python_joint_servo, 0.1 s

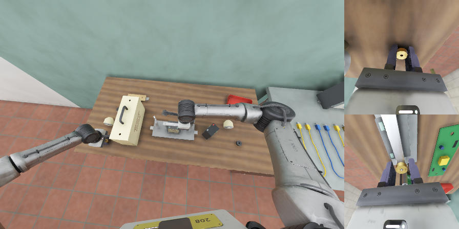R joints 65 32 -88 113 66 -88 4, 420 -90 133, 0 0 -100, 98 -22 0, 33. L joints 65 64 -106 102 68 -56 -56, 408 389 15, 0 0 -100, -98 22 0, 23. Torso joints 372. Base. Head -7 66. Camera 219 -7 738, 41 -5 -91, -11 -99 0
right.servo_j([1.130, 0.560, -1.529, 1.981, 1.150, -1.544, 0.066])
right.gripper.move(0.033)
left.servo_j([1.134, 1.124, -1.853, 1.787, 1.187, -0.973, -0.981])
left.gripper.move(0.023)
torso.move(0.372)
base.move(0.000, 0.000, 0.000)
head.move(-0.115, 1.151)

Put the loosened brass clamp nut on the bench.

left.servo_j([1.152, 1.121, -1.880, 1.787, 1.189, -0.963, -0.974])
left.gripper.move(0.036)
